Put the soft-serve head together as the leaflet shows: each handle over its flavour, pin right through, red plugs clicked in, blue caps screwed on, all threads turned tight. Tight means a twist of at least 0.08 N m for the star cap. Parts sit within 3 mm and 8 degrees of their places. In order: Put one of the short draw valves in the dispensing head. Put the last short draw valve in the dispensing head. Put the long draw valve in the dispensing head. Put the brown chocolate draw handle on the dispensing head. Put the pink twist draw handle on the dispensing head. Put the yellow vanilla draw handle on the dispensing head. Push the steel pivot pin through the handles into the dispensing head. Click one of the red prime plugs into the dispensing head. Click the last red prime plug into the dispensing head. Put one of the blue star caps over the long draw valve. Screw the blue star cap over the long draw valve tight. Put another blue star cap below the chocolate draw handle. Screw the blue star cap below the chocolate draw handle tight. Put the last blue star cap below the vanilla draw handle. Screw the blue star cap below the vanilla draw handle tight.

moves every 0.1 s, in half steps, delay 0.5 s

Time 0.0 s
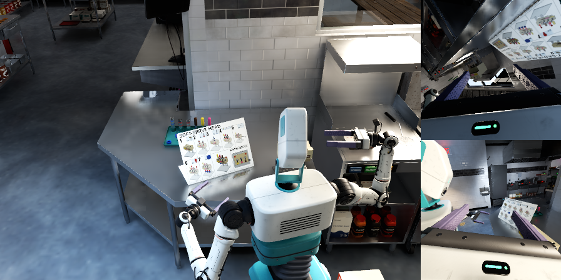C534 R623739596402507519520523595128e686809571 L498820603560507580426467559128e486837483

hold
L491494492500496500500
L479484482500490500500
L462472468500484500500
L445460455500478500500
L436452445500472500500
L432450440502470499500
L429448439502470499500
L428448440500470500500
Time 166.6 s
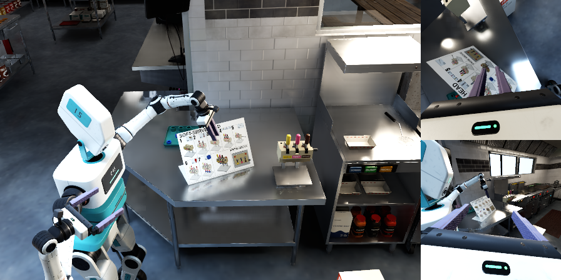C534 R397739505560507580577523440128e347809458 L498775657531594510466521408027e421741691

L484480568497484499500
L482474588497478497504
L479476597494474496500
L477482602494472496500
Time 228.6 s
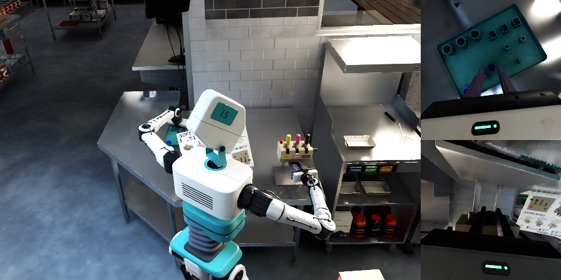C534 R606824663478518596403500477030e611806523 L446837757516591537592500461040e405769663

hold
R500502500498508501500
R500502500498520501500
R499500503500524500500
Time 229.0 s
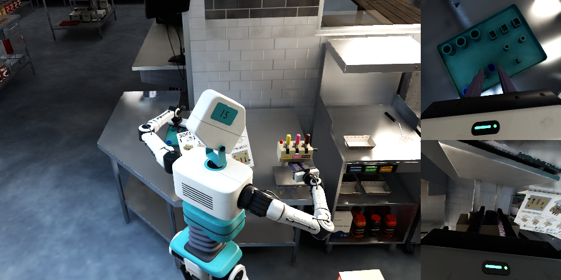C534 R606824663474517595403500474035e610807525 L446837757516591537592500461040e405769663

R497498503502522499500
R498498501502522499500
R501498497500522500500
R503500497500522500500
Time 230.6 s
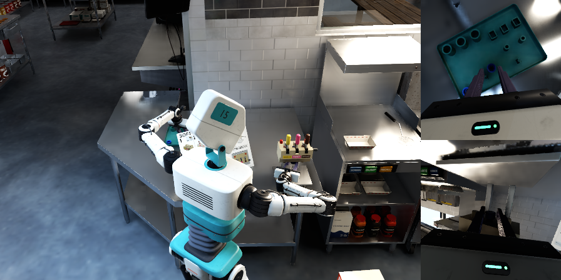C534 R607824663540517590408500540035e616789540 L446837757516591537592500461040e405769663

R498498501500482500500
R497498503500470500500
R497496503500460500500
R495496504502456499500
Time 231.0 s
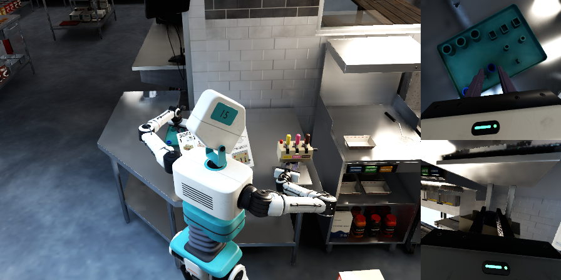C534 R607824663540517590408499540030e616789540 L446837757516591537592500461040e405769663

R492494502502458499500
R490494503500468500500
R494496502499482498500
R490494508501486497500
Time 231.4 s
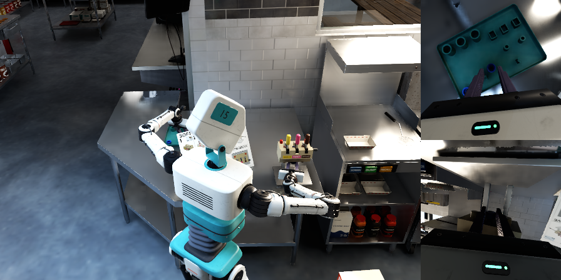C534 R607824663522517596402499522030e617786534 L446837757516591537592500461040e405769663

R493496504502486499500e462582493
R499498503500488500500e461574498
R500500500502490499500
R499500503502488499500
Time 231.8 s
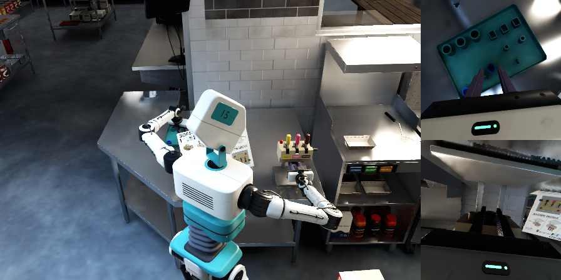C534 R606824663495517598400499495030e616792524 L446837757516591537592500461040e405769663

R499500503502484499510
R498500501502488499505
hold
hold
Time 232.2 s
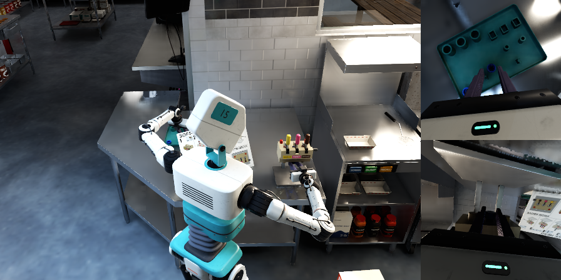C534 R606824663484518597401499483030e610807522 L446837757516591537592500461040e405768663

hold
R501500502500508500500
R501500502498518501500
R501500502497520499500
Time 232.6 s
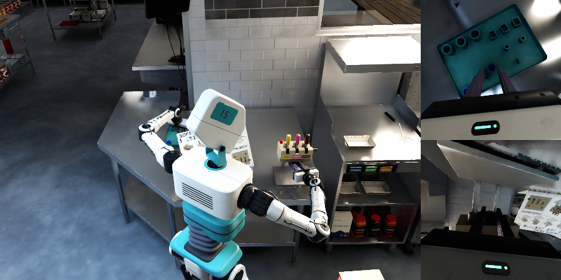C534 R606824663474517595403500474032e606813525 L446837757516591537592500461040e405768663

R503500501499516498500
R500498500502512499500
R481490506505506503500e531438511
R477488507503504503500
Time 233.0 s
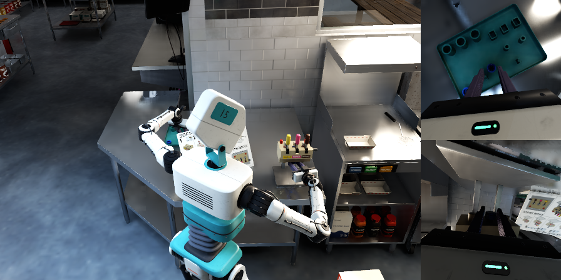C534 R606824663479517596402500479035e606812524 L446837757516591537592500461040e405768663

R497498499498510501500
R503500495497512499500e517436520
R503500495499512498500
R502504499499510498500
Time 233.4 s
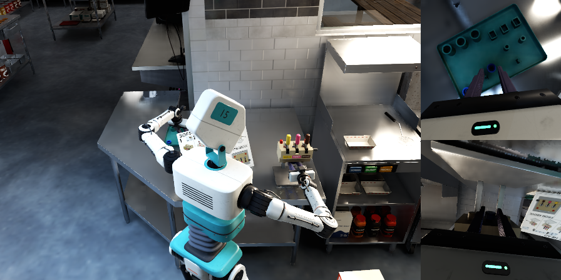C534 R605824663490517598401500490035e612802523 L446837757516591537592500461040e405768663

R503504501498510501500
R501500502500510500500
R500498500500516500500
R503498501500536500500
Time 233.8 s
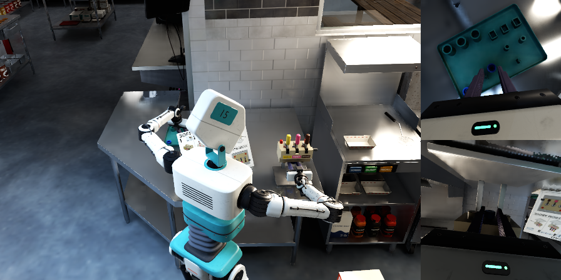C534 R606824663499517599400500499035e618786527 L446837757516591537592500461040e405769663

R503502501500550500500e493496568
R501504497497542499500
R501502497498528501490
R502500499500514500500
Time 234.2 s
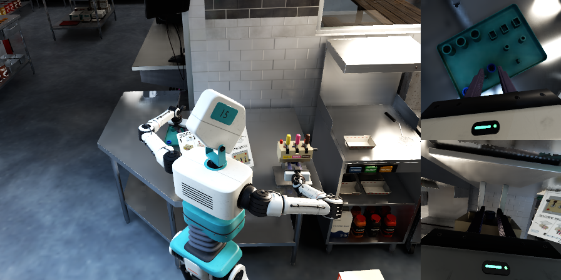C534 R606824663507517598400500507035e618783530 L446837757516591537592500461040e405768663

R502500499500504500500
hold
hold
hold
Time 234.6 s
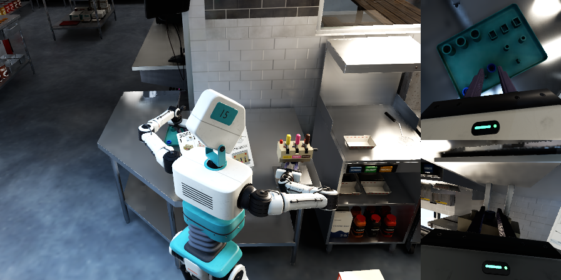C534 R607824663534517592406500535035e617782541 L446837757516591537592500461040e405769663

R498500501500496500500
R498500501500490500492
R496498501500480500500
R497498503500468500500
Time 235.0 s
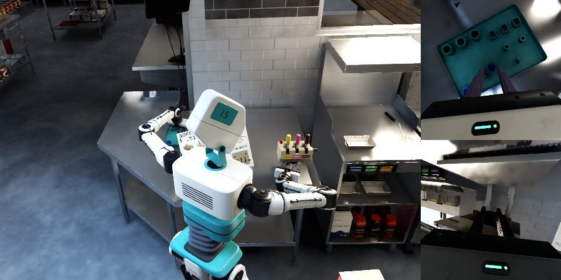C534 R607824662540517590408500540030e616783543 L446837757516591537592500461040e405769663

R495496504502460499500e509488451
R495496504502460499500
R493494504502462499500
R490494503502470499500e491552465
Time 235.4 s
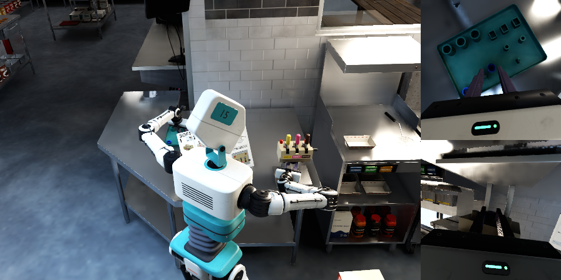C534 R607824663534517592406500535030e617782541 L446837757516591537592500461040e405769663

R489494504502482499500e487554479
R493496504500490500500e485550486
R487496511499490498500e477566493
R487496511500490500500e465586495
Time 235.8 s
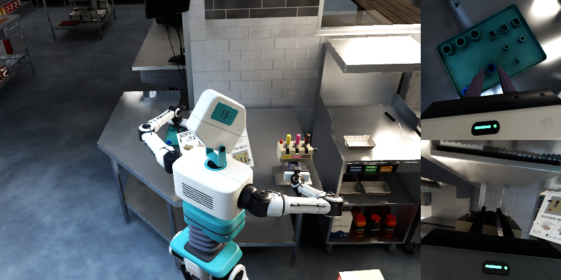C534 R606824663508517598400500509030e619781531 L446837757516591537592500461040e405769663

R497498503502490499500e456590493
R499500503502490499500
R499500503503492501500
R499500503502490499500
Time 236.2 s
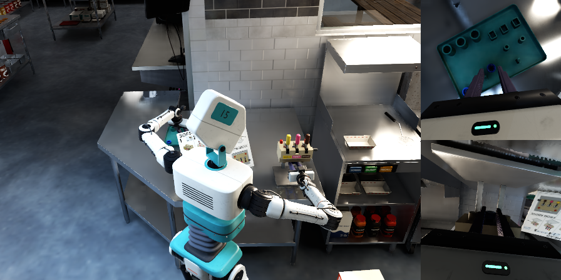C534 R606824663492518598400500492030e616792524 L446837757516591537592500461040e405769663

R499500503502486499500
R498500501502488499510
R498500501502494499505
hold
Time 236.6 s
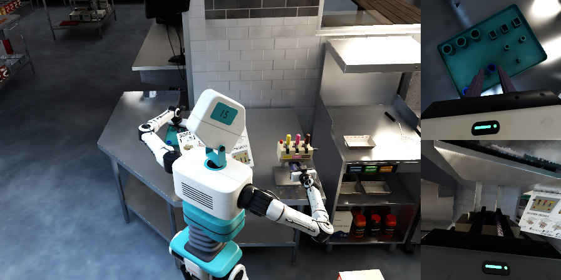C534 R606824663484518597401500483030e609809522 L446837757516591537592500461040e405768663

hold
hold
hold
R501500502500504500500
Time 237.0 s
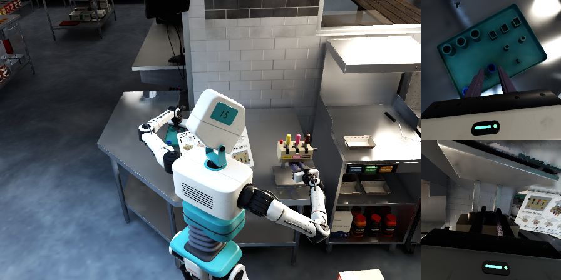C534 R606824663475518595403500475030e606813525 L446837757516591537592500461040e405768663

R503500501500516500500
R500500500500520500500
R499498498
hold
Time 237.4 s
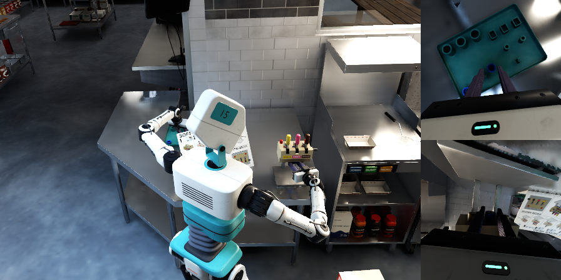C534 R605824663474517595403500474035e606813525 L446837757516591537592500461040e405768663

hold
hold
R498500501e506490500
Re515474501
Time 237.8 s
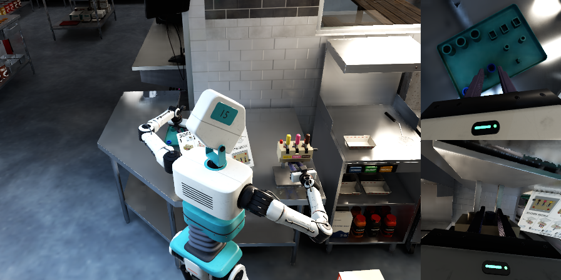C534 R606824663484517597401500484035e608810523 L446837757516591537592500461040e405768663

Re519468500
Re516470499
Re513476502
Re511478503
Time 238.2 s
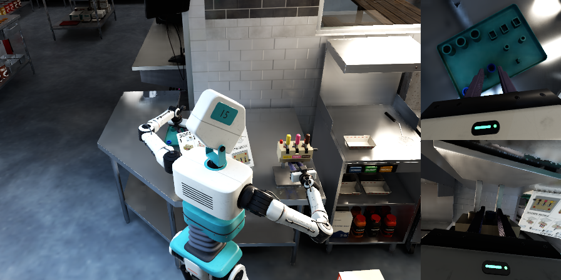C534 R606824663484517597401500484035e608810522 L446837757516591537592500461040e405768663

hold
Re507482502
hold
Re507484502
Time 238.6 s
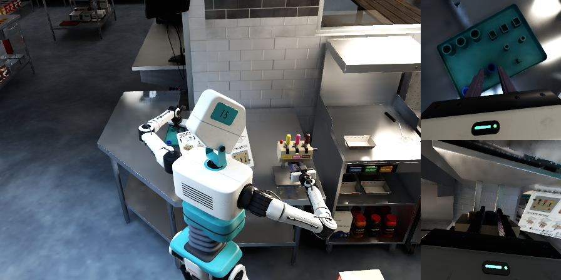C534 R606824663484517597401500484035e611804523 L446837757516591537592500461040e405769663

R500502500
Re505486503
R500500500500510500500
R503500501500536500500
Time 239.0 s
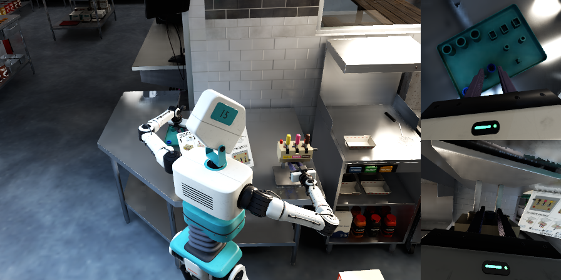C534 R606824663484517597401500484035e613800523 L446837757516591537592500461040e405769663

R501502502500554500500e470566499
R503500501500562500500
R506500498500558500500
R505496496502542499500
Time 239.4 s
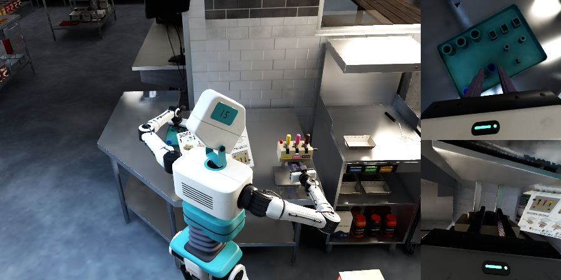C534 R606824663485517597401500485035e615797524 L446837757516591537592500461040e405769663

R503496497503526501490
R502498499501512502500
R500500500
hold
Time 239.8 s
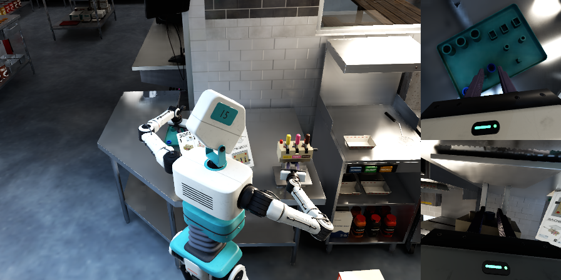C534 R606825663524518595403500524035e609808525 L446837757516591537592500461040e405769663

R500500500
hold
R500500500500496500493
R498500501500488500500
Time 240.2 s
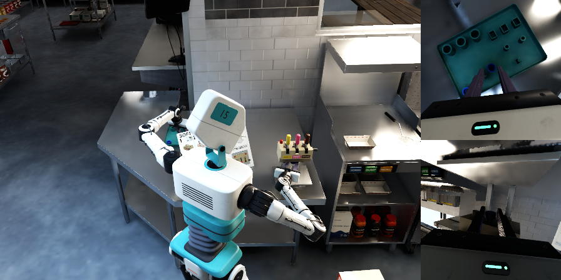C534 R607824662539518590408499540035e603816530 L446837757516591537592500461040e405769663

R499500503500480500504
R497500503500468500500
R497502503500458500500
R495502504500454500500
R495502504500454500500
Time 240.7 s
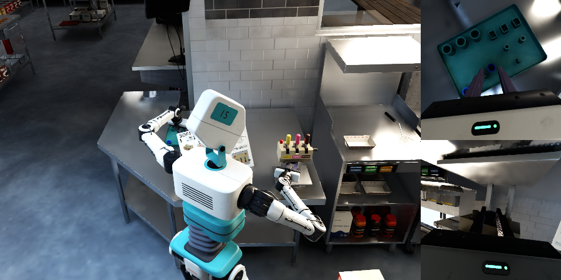C534 R607824662539517590408500540030e604816530 L446837757516591537592500461040e405769663

R495502504500456500500
R496502501500462500500
R497502503500474500500
R496502501500484500510
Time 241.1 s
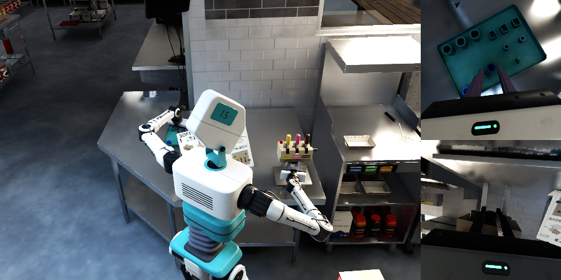C534 R606824663515517597401500515030e609807523 L446837756516591537592500461040e405769663

R498502501500492500505
hold
hold
R500498500499504498500
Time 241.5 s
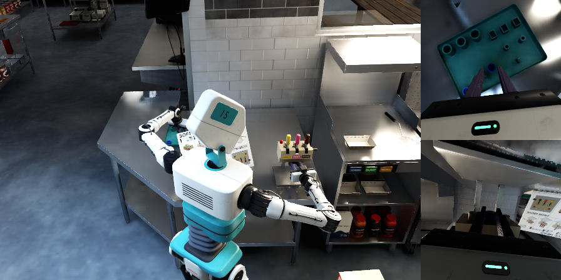C534 R606824663481517597402500481030e616794525 L446837757516591537592500461040e405769663

R501498502500514500500
R501500502500530500500
R503502501500546500500
R504500499500558500500e460586492
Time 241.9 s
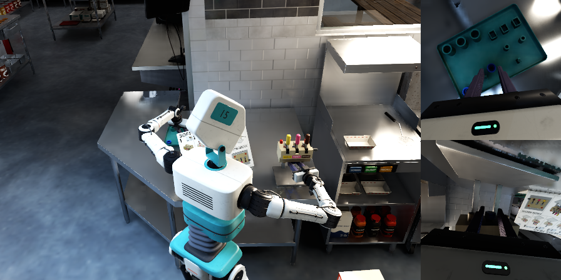C534 R605824663475517595403499474035e616792527 L446837757516591537592500461040e405769663

R506500498500562500500
R506494500502558499500
R506498498502542499500
R504500499502526499490
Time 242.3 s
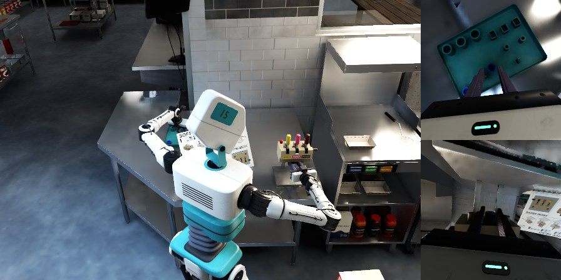C534 R606824663486517597401500486035e615796524 L446837757516591537592500461040e405769663

R502500499500512500500
hold
R500498500500500500493
hold
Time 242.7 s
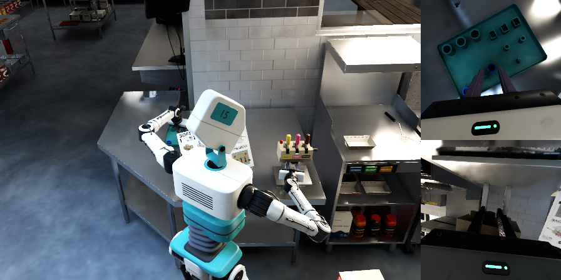C534 R606824663524518596403500524035e605814526 L446837757516591537592500461040e405769663

hold
hold
hold
hold
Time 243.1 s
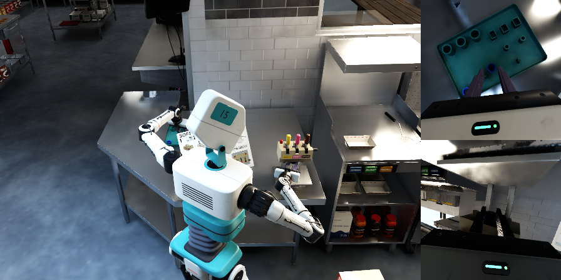C534 R607824663539518590408500540030e602818530 L446837757516591537592500461040e405769663

hold
R498498501500490500500 L504516505
R498498501500480500500 L508532510
R497498503502468499500 L508536512
R496498501502458499500 L506530513500502500460
R494500500500454500500 L502518508
R494500500500454500500
R493500498500458500500
R495500497500458500500
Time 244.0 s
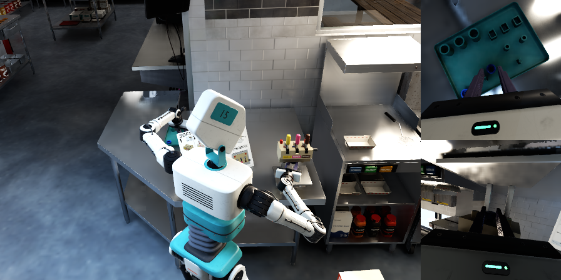C534 R607824663533518593406500534030e604816528 L447841758516591537592500461040e407770664

R497500497500466500500
R497500497500476500500
R497500499500488500500
hold
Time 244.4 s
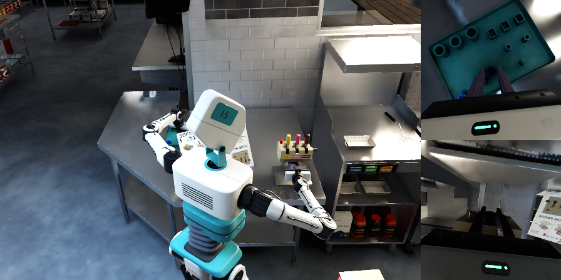C534 R606824663501517598400500501030e612803523 L448845760516591537592500460030e409771666

hold
R497500499500498500510 L500480500
R499500496500498500505 L500458500
R502500480 L500442500
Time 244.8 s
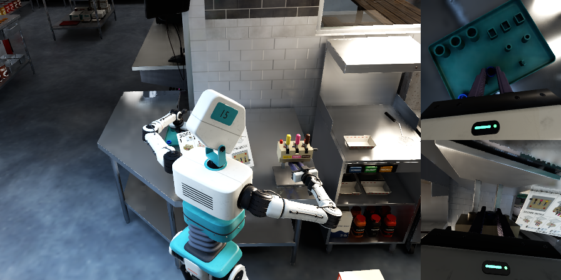C534 R606824663476517596403500476030e616792526 L447845760516591537592500460030e409771665

R508500461e499500465 L501434496
R515498444 L506428485500502500500
R515498436 L510428473501504502500
R507496430500498500500 L515424457500506500500
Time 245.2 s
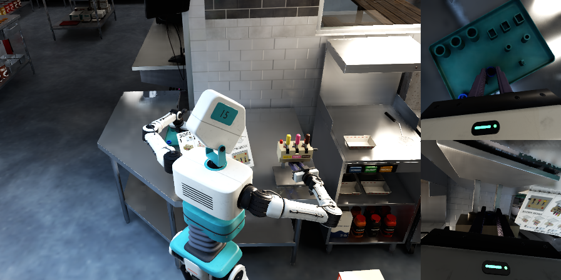C534 R606824663475517595403500475030e617791527 L447843760516591537592500460030e409771665

R497492427500496500509 L522418444500510500500
R480486420500494500500 L522416440498510501500e477480482
R463482413500492500512 L524416439498510501500
R457478413500490500500 L524416438497510499500
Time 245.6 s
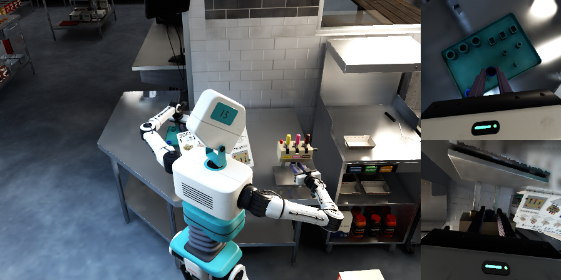C534 R607824655475517595403500474035e616791519 L448829758517591537591500459030e407767664

R459480419500490500500 L526418437497512499500
R469484437 L529422436498512501500
R478490459503496501500 L535424434498512501500
R489496480 L542430429498512501500
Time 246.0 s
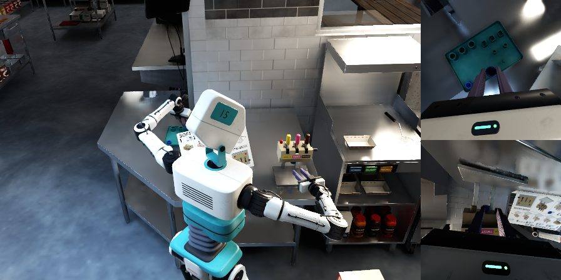C534 R607822639473518595404500472035e615786504 L452811747518591537589501454030e401763660

R496498495500498500500 L550438427498512501500
L557446424498512501500
L561454423497512499500e520476510
L567464423497512499500e522472510
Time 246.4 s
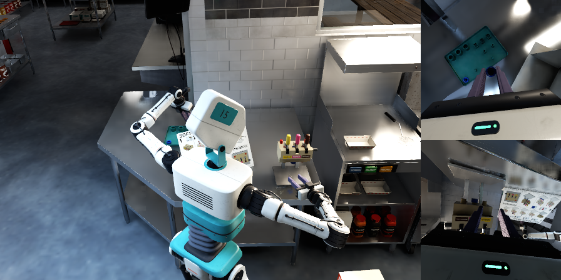C534 R599818621468518593405500467047e611778489 L458792733521591535585501447030e398761658

L571472422497512499500e527474512
L574480423498512501500e532476515
L576488424498512501500e537474515
L579494426499510498500e541476516
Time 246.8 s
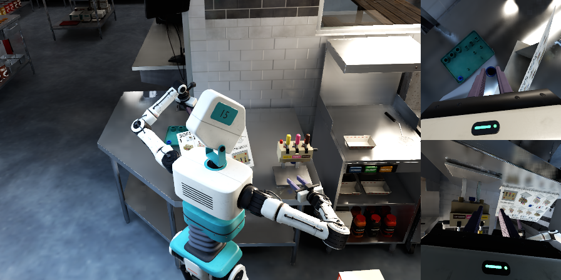C534 R597817618467517593406500466047e610777487 L469778718524591533580501440030e401757659

L579498428499510498500e545474515
L579500428498512501500
L581500427497512499500
L581500425499510498500
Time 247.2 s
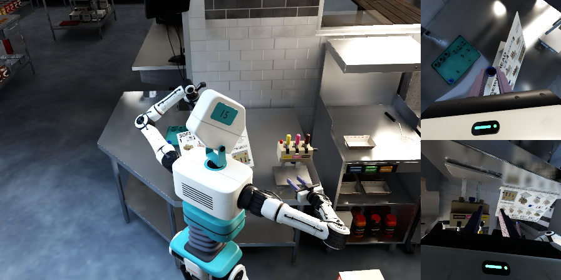C534 R597817618467517593406500466047e610777487 L482772703527591531575500434030e406752662

L577500426500510500500
L579500428499510498500e568466503
L579502428499512498500e571466498
L579504428499512498500e577472496
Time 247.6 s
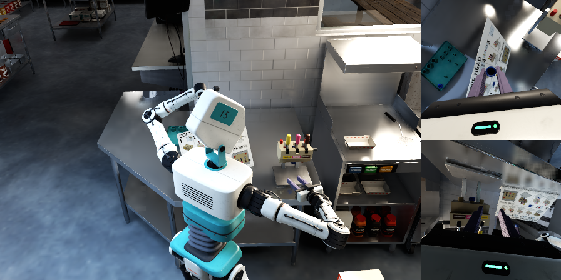C534 R597817618467517593406500466047e610777487 L502771685529592528569501428030e417745666

L581506431497510499500e582476492
L584510435497510499500
L584518435500512500500
L585524438501512497500
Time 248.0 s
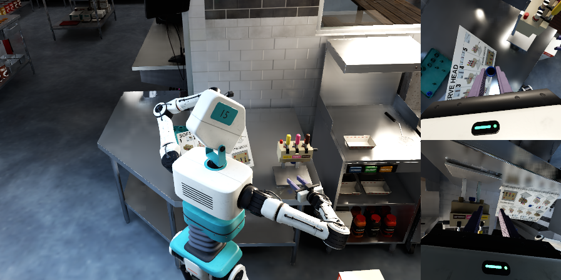C534 R597817618467517593406500466047e610777487 L518771670531592526564501423030e432738668

L585530445501512497500
L584538449499512498500e577504479
L584546456499510498500e574508476
L585554464499510498500e571520479
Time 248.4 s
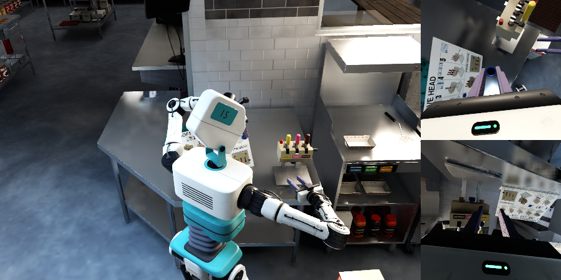C534 R597817618467517593406500466047e610777487 L539772653533592523557500418030e451733666

L583560471499512498500e567528480
L580564476499512498500
L577568479501510497500
L577568479501510497500
